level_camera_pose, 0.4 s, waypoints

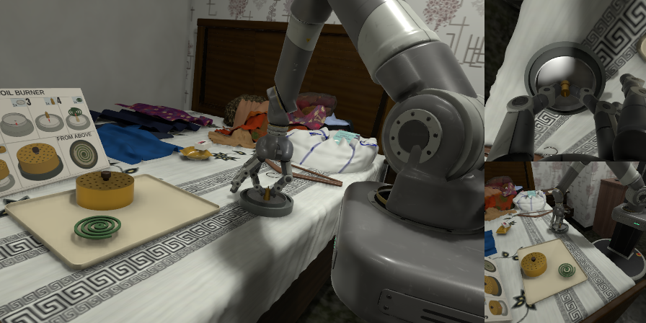R 124 358 965, 0 100 0, -100 0 3, 11, tips 0 -18 176, 30 105 171, 0 16 178, -30 106 171. Base. Camera 413, 3 28 96, 99 -12 0
R531590491500600500400500503011t500500500i500500500m500500500r500500500 B500500500

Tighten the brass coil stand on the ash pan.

R531590491500600500443500582000t500512495i500491505m500483493r500492504
